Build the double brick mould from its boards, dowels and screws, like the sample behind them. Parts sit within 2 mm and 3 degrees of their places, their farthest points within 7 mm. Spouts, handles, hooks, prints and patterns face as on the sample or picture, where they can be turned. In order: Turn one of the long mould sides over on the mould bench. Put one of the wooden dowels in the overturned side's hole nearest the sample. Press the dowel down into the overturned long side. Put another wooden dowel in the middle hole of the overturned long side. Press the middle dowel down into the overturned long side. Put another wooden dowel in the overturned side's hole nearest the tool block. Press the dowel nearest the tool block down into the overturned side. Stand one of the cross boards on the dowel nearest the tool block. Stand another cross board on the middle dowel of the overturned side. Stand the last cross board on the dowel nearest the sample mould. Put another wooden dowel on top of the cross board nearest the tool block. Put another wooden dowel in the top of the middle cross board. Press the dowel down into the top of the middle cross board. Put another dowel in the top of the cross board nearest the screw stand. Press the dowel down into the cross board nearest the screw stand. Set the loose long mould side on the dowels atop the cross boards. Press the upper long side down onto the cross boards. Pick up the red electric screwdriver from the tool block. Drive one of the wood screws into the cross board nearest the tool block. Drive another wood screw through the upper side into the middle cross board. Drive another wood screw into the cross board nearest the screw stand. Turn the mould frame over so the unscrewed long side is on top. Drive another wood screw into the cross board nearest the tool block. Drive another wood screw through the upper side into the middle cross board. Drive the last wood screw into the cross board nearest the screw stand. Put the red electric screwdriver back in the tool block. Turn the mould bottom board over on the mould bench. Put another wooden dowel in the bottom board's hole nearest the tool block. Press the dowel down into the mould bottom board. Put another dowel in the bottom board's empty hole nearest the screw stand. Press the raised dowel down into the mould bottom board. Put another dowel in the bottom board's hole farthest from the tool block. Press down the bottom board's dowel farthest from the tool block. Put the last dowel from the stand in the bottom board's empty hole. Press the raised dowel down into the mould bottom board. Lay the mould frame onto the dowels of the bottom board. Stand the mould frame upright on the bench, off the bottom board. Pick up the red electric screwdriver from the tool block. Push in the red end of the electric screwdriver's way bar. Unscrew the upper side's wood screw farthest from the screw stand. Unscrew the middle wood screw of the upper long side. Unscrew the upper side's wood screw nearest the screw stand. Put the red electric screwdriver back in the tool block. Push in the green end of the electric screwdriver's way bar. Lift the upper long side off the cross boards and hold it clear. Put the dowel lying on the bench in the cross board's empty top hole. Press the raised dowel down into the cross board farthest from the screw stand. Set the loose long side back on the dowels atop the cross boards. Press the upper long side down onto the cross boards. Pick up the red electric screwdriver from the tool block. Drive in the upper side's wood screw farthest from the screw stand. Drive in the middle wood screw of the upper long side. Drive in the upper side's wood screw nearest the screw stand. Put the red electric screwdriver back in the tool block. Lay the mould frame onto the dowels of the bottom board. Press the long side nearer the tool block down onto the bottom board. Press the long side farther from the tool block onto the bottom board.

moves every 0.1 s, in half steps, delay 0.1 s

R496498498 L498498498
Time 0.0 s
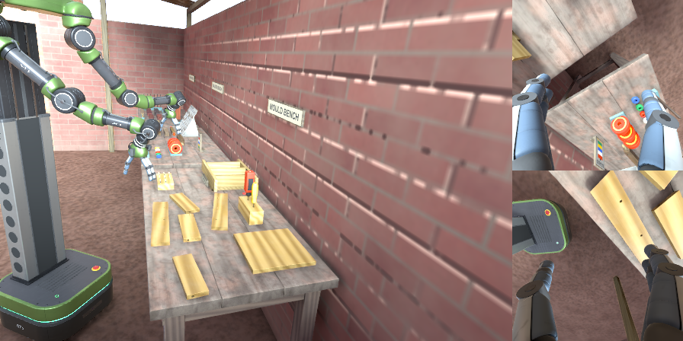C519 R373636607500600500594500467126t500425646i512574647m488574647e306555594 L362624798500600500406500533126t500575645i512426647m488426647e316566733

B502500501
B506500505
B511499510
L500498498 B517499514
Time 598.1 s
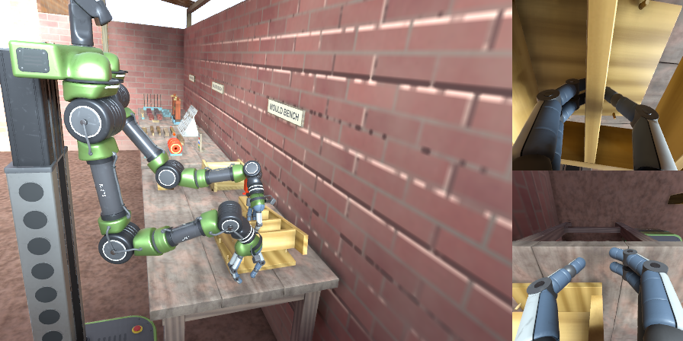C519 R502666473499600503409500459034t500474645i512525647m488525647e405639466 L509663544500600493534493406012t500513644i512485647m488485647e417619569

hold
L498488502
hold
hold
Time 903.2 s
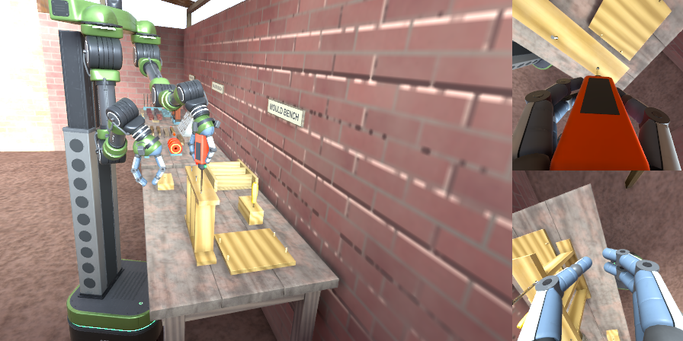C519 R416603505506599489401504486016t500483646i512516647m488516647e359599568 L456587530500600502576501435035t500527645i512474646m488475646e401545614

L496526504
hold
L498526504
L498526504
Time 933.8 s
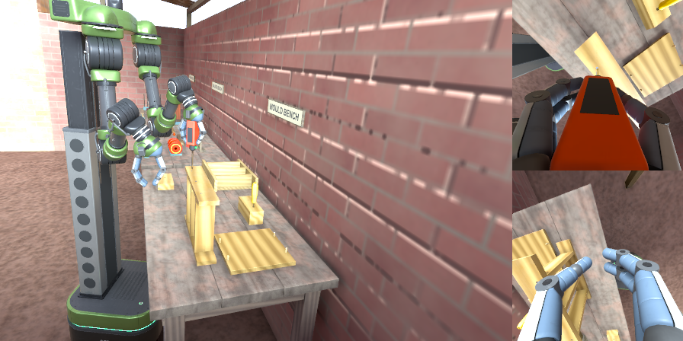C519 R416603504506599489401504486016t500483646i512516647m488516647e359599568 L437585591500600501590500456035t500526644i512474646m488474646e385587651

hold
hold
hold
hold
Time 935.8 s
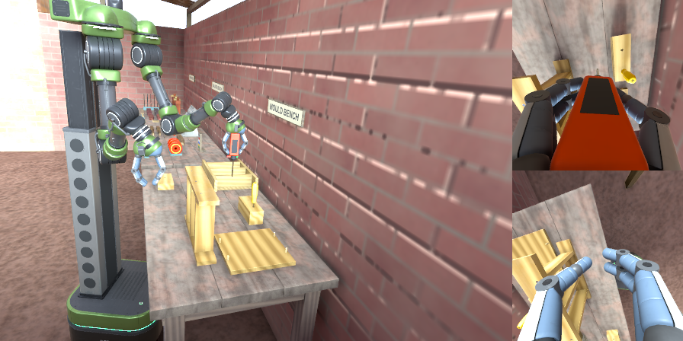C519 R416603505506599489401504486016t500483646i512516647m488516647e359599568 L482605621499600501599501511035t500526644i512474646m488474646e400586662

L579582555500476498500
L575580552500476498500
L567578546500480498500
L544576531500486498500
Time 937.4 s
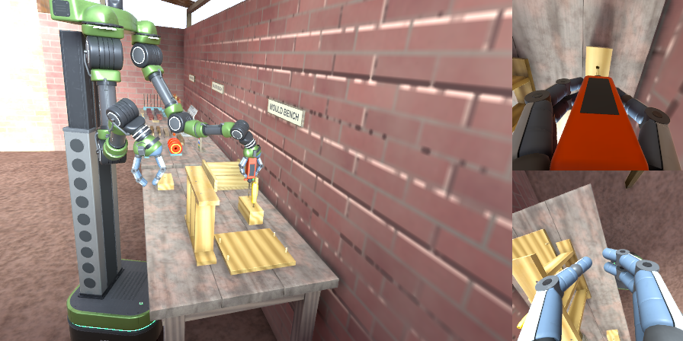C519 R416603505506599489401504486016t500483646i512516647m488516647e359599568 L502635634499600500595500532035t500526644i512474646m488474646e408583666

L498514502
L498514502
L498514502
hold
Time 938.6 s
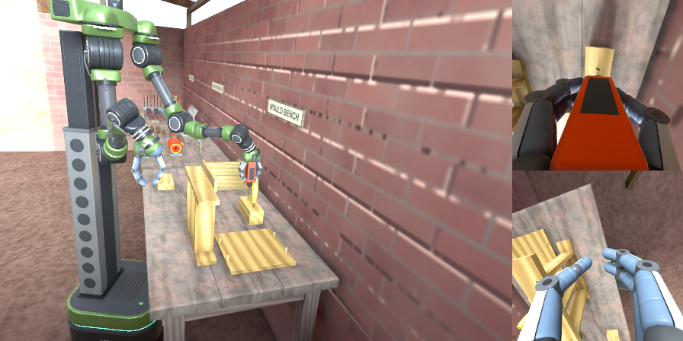C519 R416603505506599489401504486016t500483646i512516647m488516647e359599568 L502640634499600500595500532035t500526644i512474646m488474646e408583666

L498528502
L496544502
L498548502
L498546502
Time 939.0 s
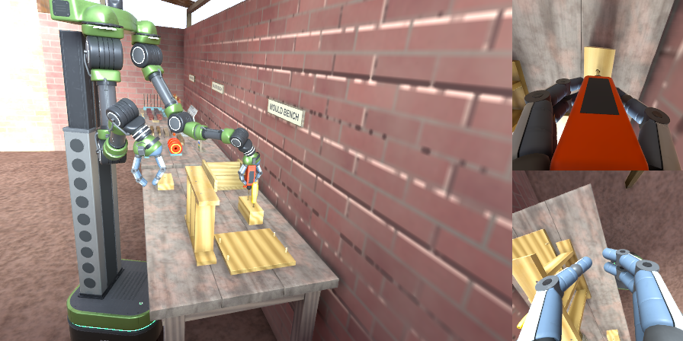C519 R416603505506599489401504486016t500483646i512516647m488516647e359599568 L502647634499600501595500532035t500526644i512474646m488474646e408582666

L498540502
L498528500
L498518500
L496508500
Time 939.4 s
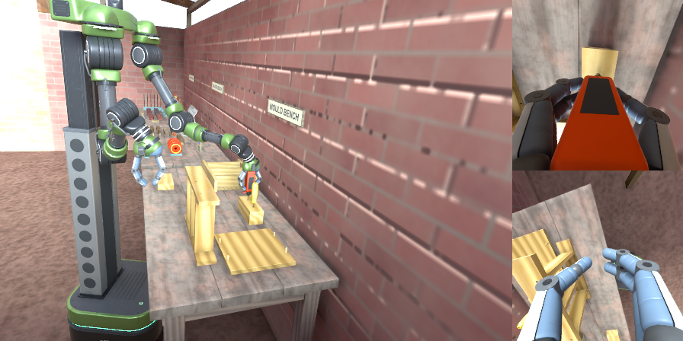C519 R416603505506599489401504486016t500483646i512516647m488516647e359599568 L502653634499600501595501532035t500526644i512474646m488474646e409582665

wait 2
L498496502
hold
L498498502t500474490i500521494m500521493
Lt500491498i500507499m500507499
Lt500501500i500499500m500499500
Lt500502500i500498500m500498500
Lt500503500i500497500m500497500
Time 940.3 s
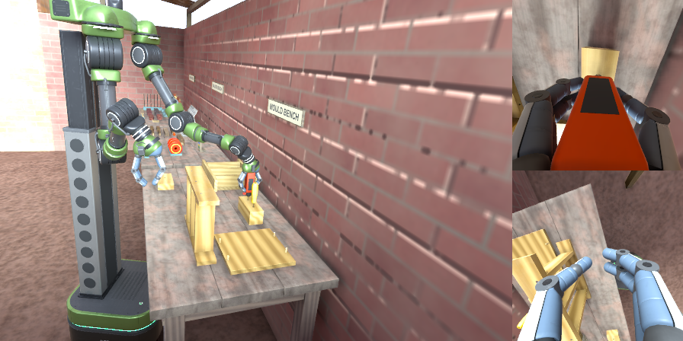C519 R416603505506599489401504486016t500483646i512516647m488516647e359599568 L502654634499600500595500532039t500529645i512472646m488473647e409582665

Lt500503500i500496500m500496500
Lt500513500i500487500m500487500
Lt500514500i500482500m500485500
Li500481499
Lt500506500i500486499
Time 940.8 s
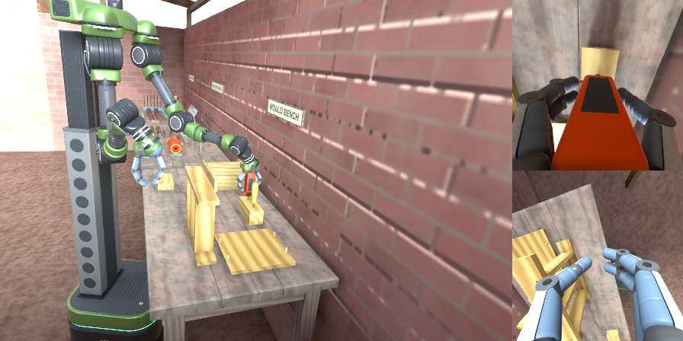C519 R416603505506599489401504486016t500483646i512516647m488516647e359599568 L502654634500600500595500532060t500539645i512462647m488463647e409582665

Li500491499
Li500496500
Li500499500
Li500502500
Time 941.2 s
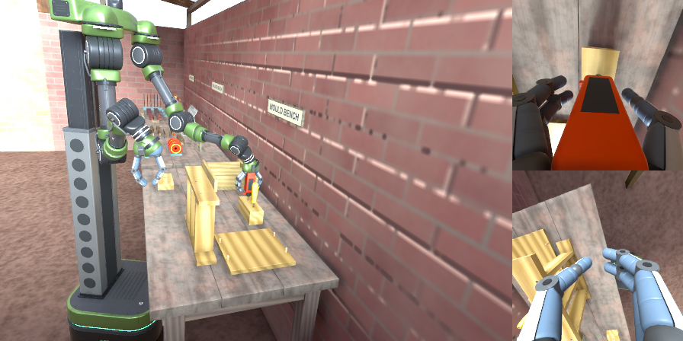C519 R416603505506599489401504486016t500483646i512516647m488516647e359599568 L502654634499600500595500532076t500545645i512448646m488456647e409582665

L498496502i500504500
L498480502i500505500
L498458502i500506501
L498432502i500505501
L498412502
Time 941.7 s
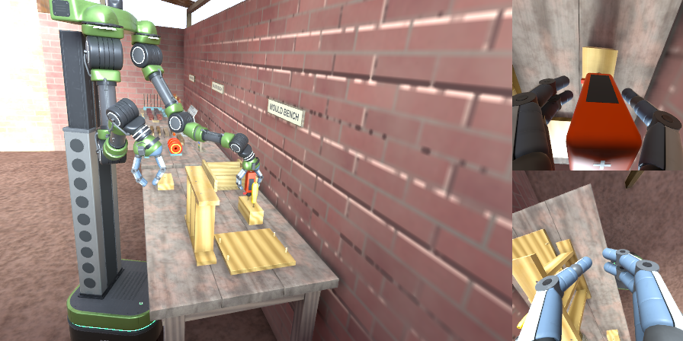C519 R416603505506599489401504486016t500483646i512516647m488516647e359599568 L502649634500600500595500532073t500545645i512453646m488456647e408582665

L498394502
L500382502i500501500
L500374502500500502500
L498372502
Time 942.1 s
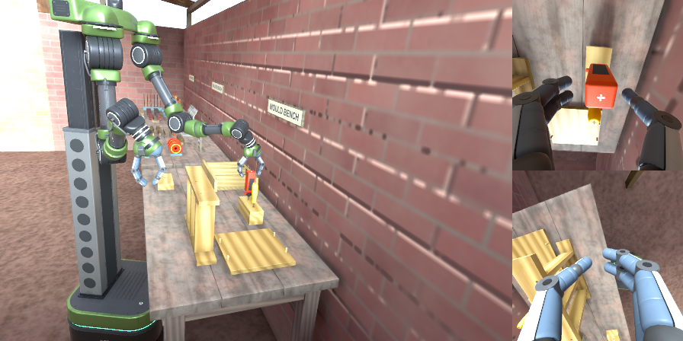C519 R416603505506599489401504486016t500483646i512516647m488516647e359599568 L502631634500600500595500532072t500545645i512456647m488456647e408583666

L498372502
L498372502
L498372502
L498378502
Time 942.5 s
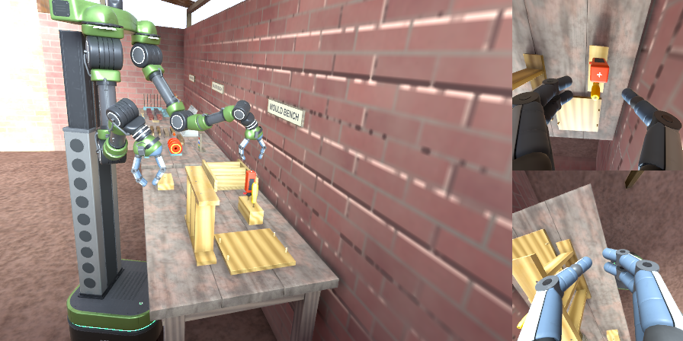C519 R416603505506599489401504486016t500483646i512516647m488516647e359599568 L502609634499600500595501532072t500545645i512456647m488456647e411580664

L496416502
L498456502
hold
hold
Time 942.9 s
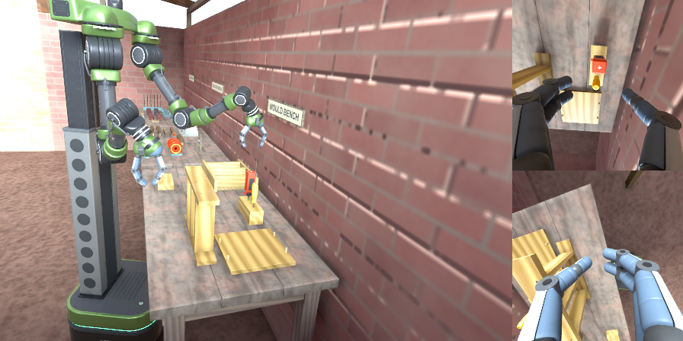C519 R416603505506599489401504486016t500483646i512516647m488516647e359599568 L502596634499600500595501532072t500545645i512456647m488456647e415576662

hold
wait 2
B499498501
B498493503
B495486507
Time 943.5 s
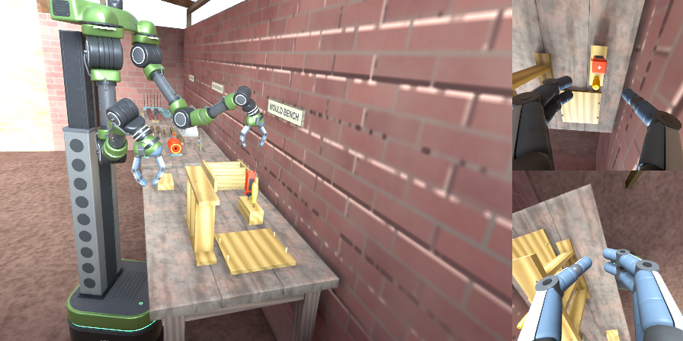C519 R416603505506599489401504486016t500483646i512516647m488516647e359599568 L502596634499600500595501532072t500545645i512456647m488456647e415576662

B492479510
R496500494500500500500 B490472514
B488465517
L496498496 B486458520
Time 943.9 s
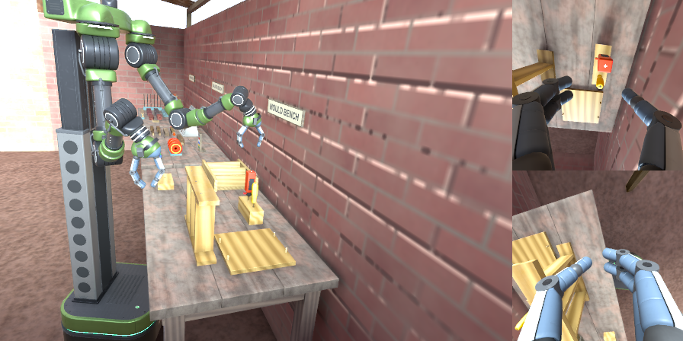C519 R417603498506599489402504482016t500483646i512516647m488516647e358599561 L498596630499600500594501535072t500545645i512456647m488456647e411576656

B483453522
B482449525
B481445527
B480441529
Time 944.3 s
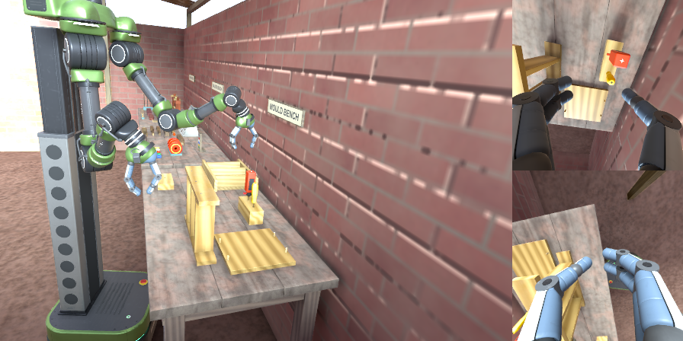C519 R418603483507599489403504476016t500483646i512516647m488516647e355599543 L490596620499600500591501542072t500545645i512456647m488456647e402576641

B479438530
R498500500 B479436531
B478436531
B478436531
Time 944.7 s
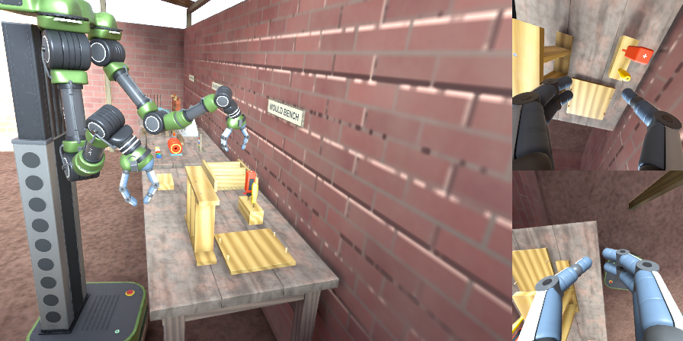C519 R421603464508599490406504467016t500483646i512516647m488516647e353599519 L480596608499600500587501550072t500545645i512456647m488456647e391576621

B479437530
B480439530
B480442528
B481445527
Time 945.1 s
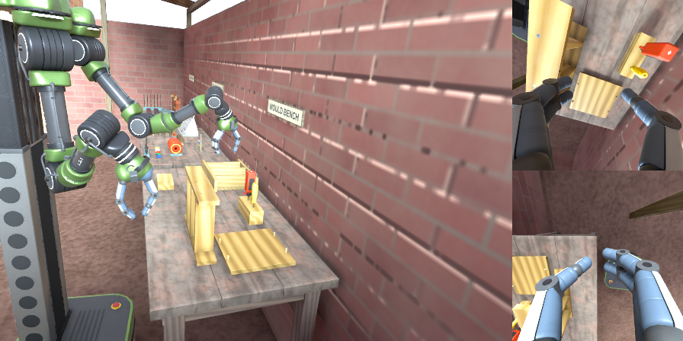C519 R426603446509599491409504458016t500483646i512516647m488516647e354599494 L472595594499600500582501558072t500545645i512456647m488456647e382576599

B482449525
B484454522
B486459519
B488465517
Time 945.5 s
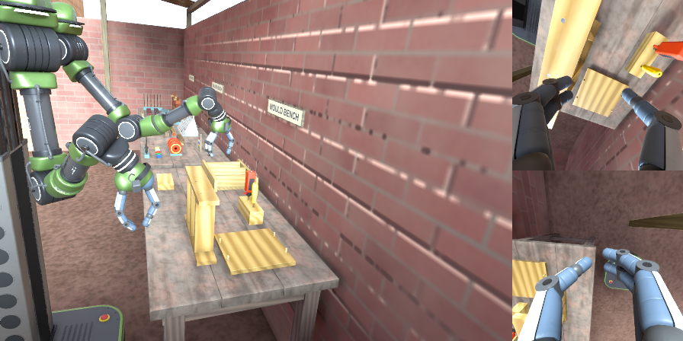C519 R431603431509599492412504452016t500483646i512516647m488516647e355599474 L466595583499600500577501563072t500545645i512456647m488456647e376576581

B490472514
B493480510
B495487506
B498494503
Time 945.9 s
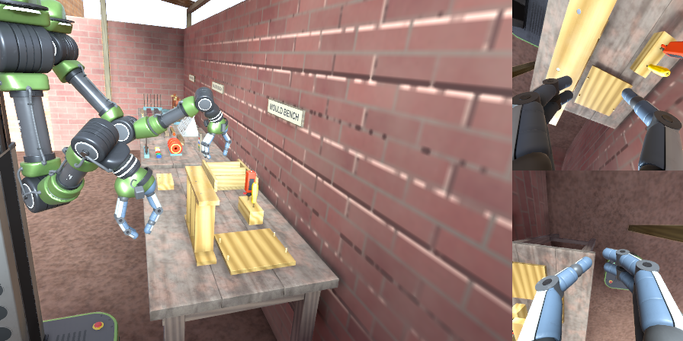C519 R435603424510599492414504449016t500483646i512516647m488516647e357599462 L464595577499600500575501566072t500545645i512456647m488456647e373576570

hold
hold
hold
hold
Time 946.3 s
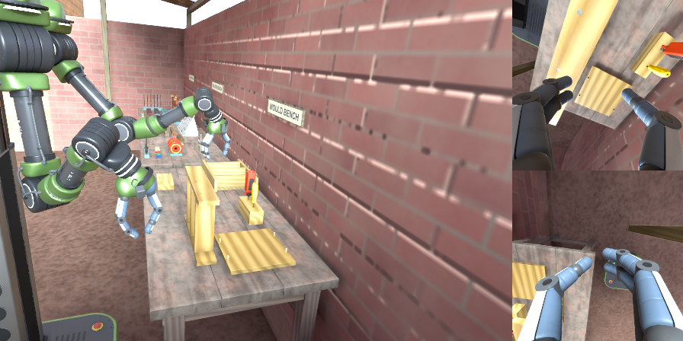C519 R435603425510599492414504448016t500483646i512516647m488516647e358599461 L464596577499600500575501567072t500545645i512456647m488456647e373576569

hold
R509516481506490496500t500494500i500506500m500506500 L492502492484498501500t500493500i500507500m500507500
R520534467510482491500t500489500i500511500m500511500 L485506489468494502500t500488500i500512500m500512500
R530550458513476487500 L479508489456492503500t500488500i500512500m500512500
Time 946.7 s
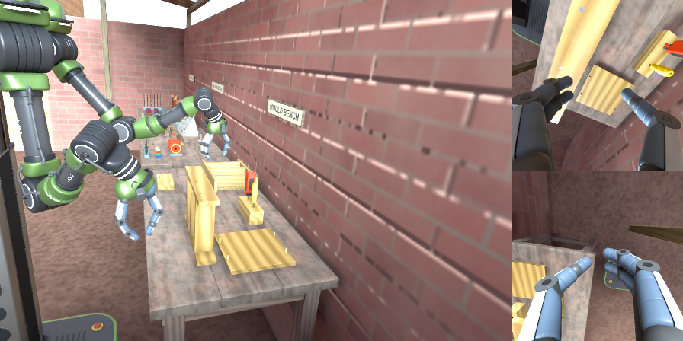C519 R436604423511599494416506446020t500481646i512518647m488518647e358599460 L463596576498600495574504567066t500542645i512458647m488459647e373576569

R532554460515476483500 L477506487452490503500t500489500i500512500m500512500
R530556466517476481500 L475502485452490503500t500496500i500503500m500503500
R528558470517478479500 L473500486452490503500t500485497i500512498m500512498
R527560476517480479500 L471498488452490503500t500498500i500502500m500502500
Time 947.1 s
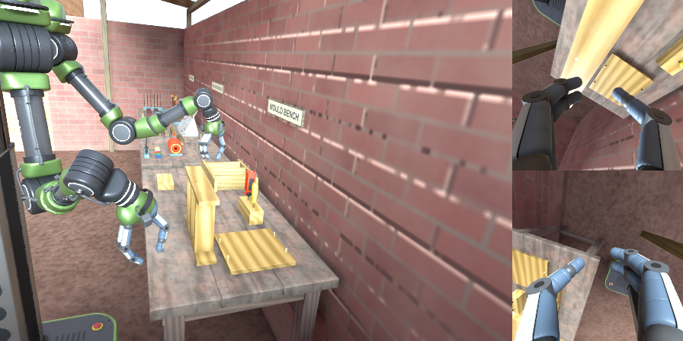C519 R442614416520598506426519436037t500472646i512526647m488527647e360598456 L460597573498595468570524567044t500531645i512470647m488470647e371577574

R527562484517484477500 L469494490452488505500t500486496i500512497m500512497
R526568496519486477500 L467492492454488507500t500504502i500499501m500498501
R526572504519488475500 L466492496454488507500
R527576514519490475500 L464490498454486507500t500507502
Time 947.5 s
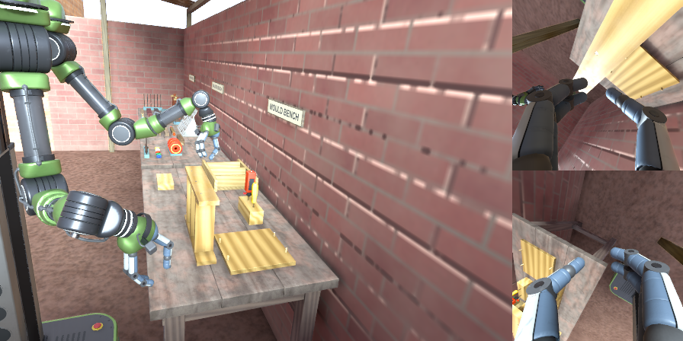C519 R448626414532593519436536432038t500472646i512527647m488527647e361598454 L455596570498582443564545562029t500523644i512477646m488477646e368580579

R525580523521494475500 L462488500454486507500
R524582531521496475500 L460490500454486509500
R522582537521500475500 L460490502454484509500
R521582543519504475500 L458492504455484511500
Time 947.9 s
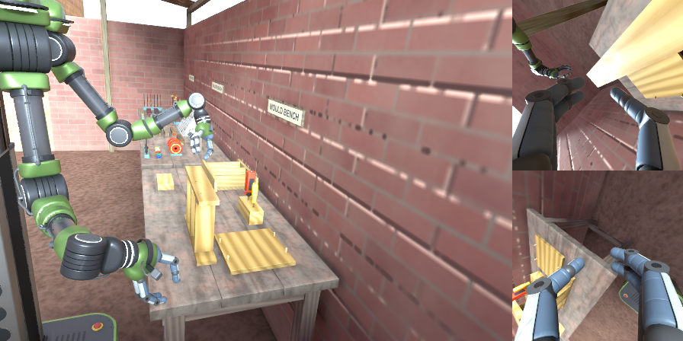C519 R453642419546583533447555435038t500472646i512527647m488527647e361597453 L448594569502561420556565551038t500528645i512474647m488473647e361584585

R519580545517508477500 L456492507457484513500
R519574543515512475500 L456494509457484515500
R518566539515516475500 L456494509457482515500
R520554531510518473500 L456498509457482515500
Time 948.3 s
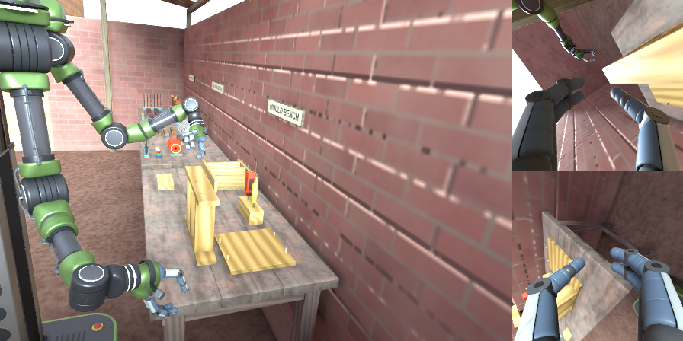C519 R457654425557573537452567443038t500472646i512527647m488527647e360598454 L442592570506541409547579539038t500528645i512474647m488473647e355587587

R521542523507520476500 L454502507459482516500
R523530511503522476500 L454504507459482518500
R524520503501524476500 L456508505459482520500
R526512498497524476500 L458512504461482520500
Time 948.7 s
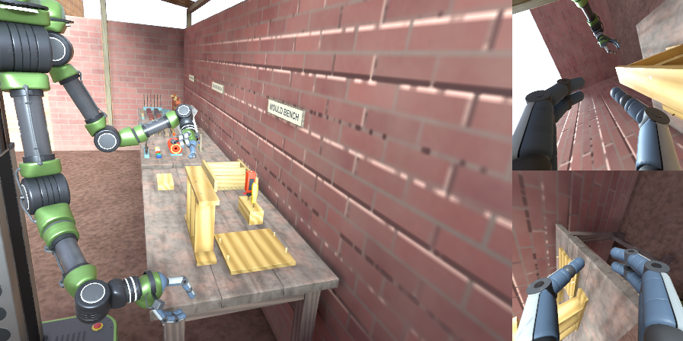C519 R462661429572562532456576452038t500472646i512527647m488527647e360598455 L435592570514518403534591522038t500528645i512474647m488473647e347591587

R526504494495524476500 L458516500461484522500
R526500494491522477500 L460518498461484522500
R526496496489522477500 L460522494461484524500
R526494502485522479500 L461526490461486524500
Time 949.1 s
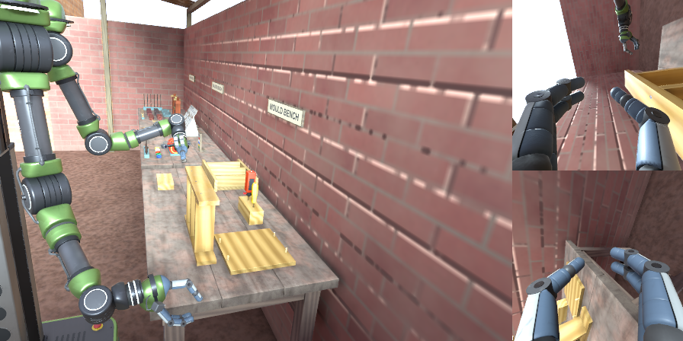C519 R467662428584551519461580455038t500472646i512527647m488527647e361598456 L428595570523498403520598503038t500528645i512474647m488473647e338594586

R525492511481520479500 L463530486461486526500
R523490521479518481500 L465534484461488526500
R522490531477514481500 L465536480464488528500
R519492545473512484500 L467538476464490528500
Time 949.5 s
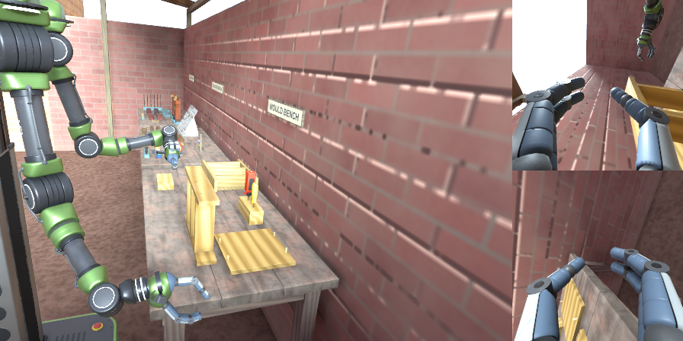C519 R472660430591541502466579449038t500472646i512527647m488527647e360598460 L422600568534478409503597478038t500528645i512474647m488473647e327598581

R517492557471508484500 L468538472462490528500
R512492571469504486500 L470540468461492526500
R507492582469500488500 L472542466461492526500
R499494590469498490500 L474542465461492526500
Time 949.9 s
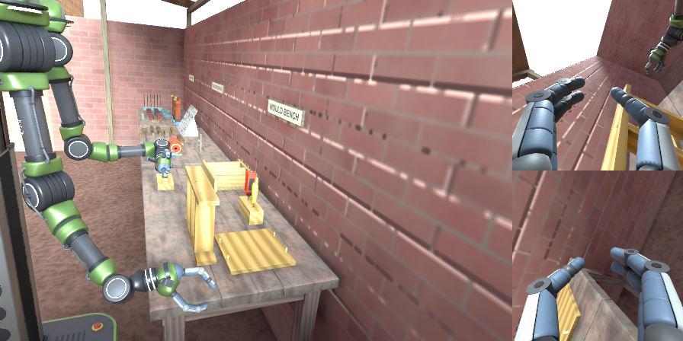C519 R475659439594533493470572438038t500472646i512527647m488527647e358599462 L418606563543466416491591459038t500528645i512474647m488473647e321599577

R494496595469494490500 L478540465461490526500
R488496597471492490500 L482540467461488526500
R484496597471490492500 L486540471463486526500
R480498595473488492500 L490540475463484526500
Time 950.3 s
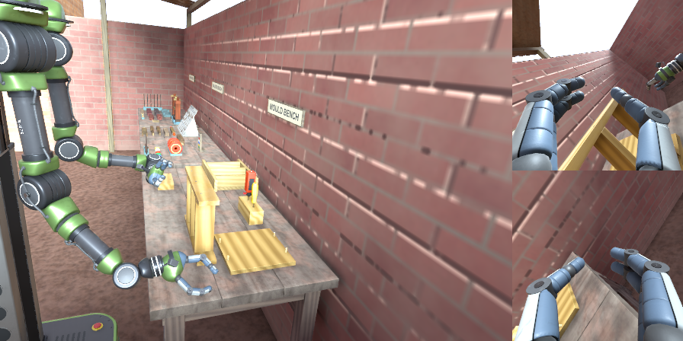C519 R474658456596526490475561425038t500472646i512527647m488527647e353599466 L415613558554455429481576438038t500528645i512474647m488473647e314599573

R475496594473486492500 L493538480463482526500
R471498592475486491500 L497538488465480526500
R467496590475486491500 L502536496467478526500
R463496590475484491500 L506538504467476526500
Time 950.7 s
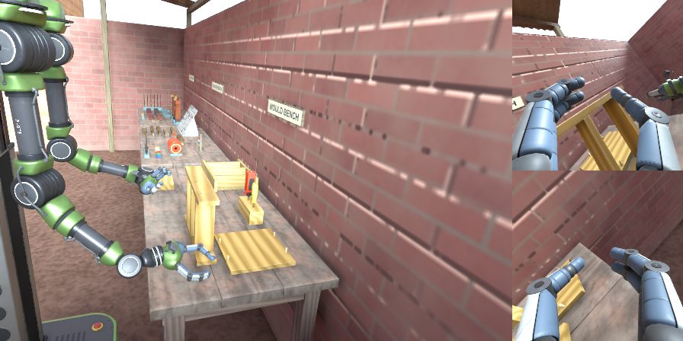C519 R471658472598520493484549415038t500472646i512527647m488527647e348600468 L414620555568451446478557421038t500528645i512474647m488473647e308600571

R459496589475482491500 L509538512469474526500
R457496587475482491500 L509540519471472526500
R453496585477482489500 L510540525473470526500
R451496581477482489500 L508542532473470526500
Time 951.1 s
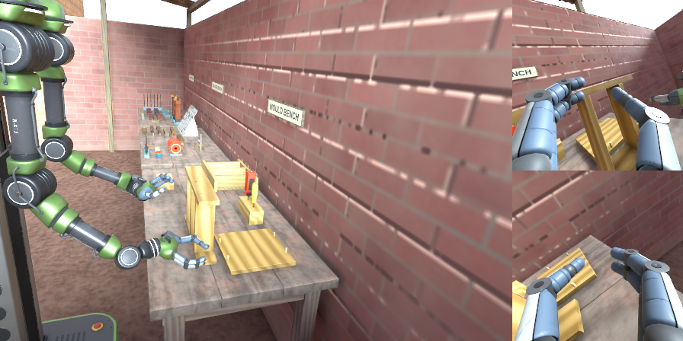C519 R464657488599515500495536407038t500472646i512527647m488527647e343599468 L417627558583455466484538409038t500528645i512474647m488473647e304599570

R450496575479482489500 L508542534475470525500
R463496552486486493500 L504530526483478517500
hold
L498504504
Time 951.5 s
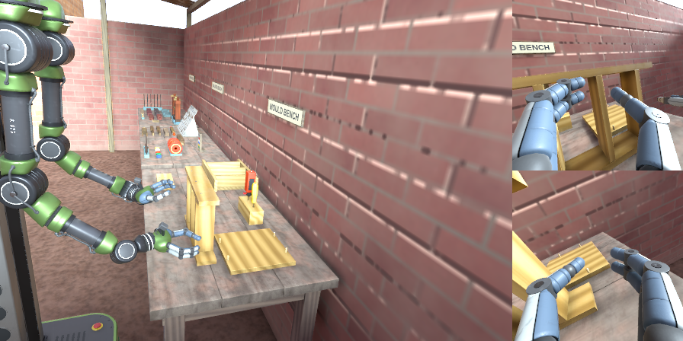C519 R456657500599510508505526404038t500472646i512527647m488527647e338599466 L418634563592463486495525403038t500528645i512474647m488473647e301599569

hold
hold
hold
hold
R500498500
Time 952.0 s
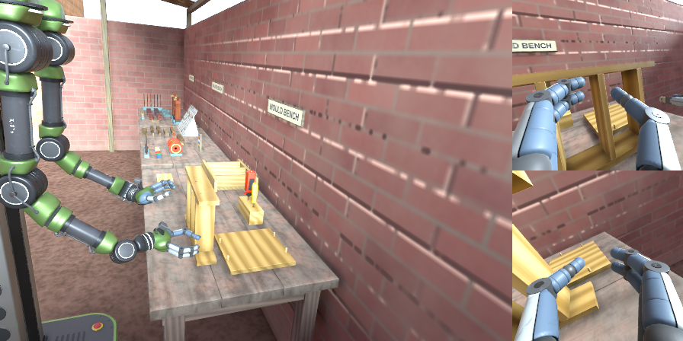C519 R456657500599510509506526404038t500472646i512527647m488527647e338599466 L418634563592464486495524403038t500528645i512474647m488473647e301599569

hold
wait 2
R479498523492494496500 L501514516493490510500
R459496548483488491500 L502532532483480519500
R440494568479482487500 L499546544477470525500
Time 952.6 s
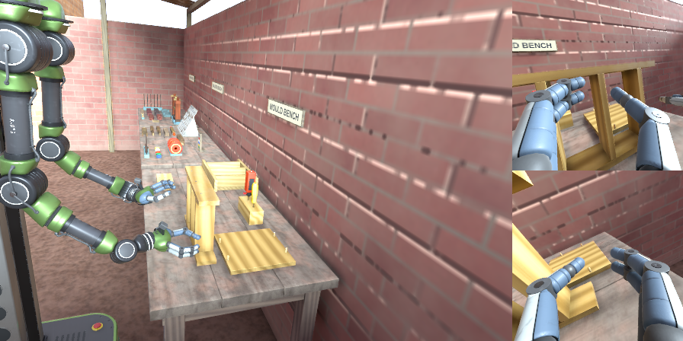C519 R456657501599510509507525403038t500472646i512527647m488527647e338599466 L419634564593465488496523403038t500528645i512474647m488473647e301599569

R432494570479478487500 L495552548476468527500
R432494568479478487500 L489554551478468527500
R434494564479478487500 L487556553478468527500
R447494561481480487500 L485558555478468527500
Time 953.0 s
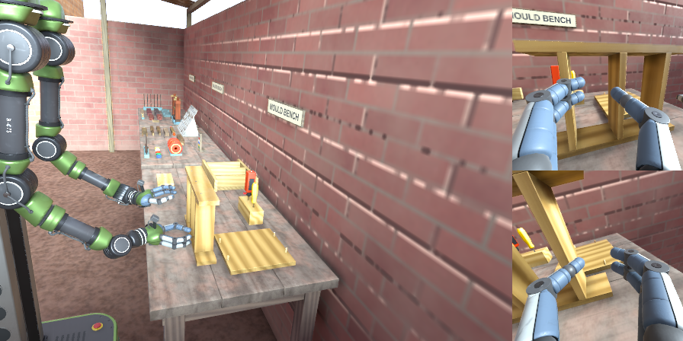C519 R444656515598504521521509403038t500472646i512527647m488527647e332598461 L418645574598482511513509401038t500528645i512474647m488473647e297598568

R467494554485482489500 L489556555478468527500
R500498542492488492500 L517540549483476519500
R528498528 L542522540491486511500
R531500516 L546508525496494504500
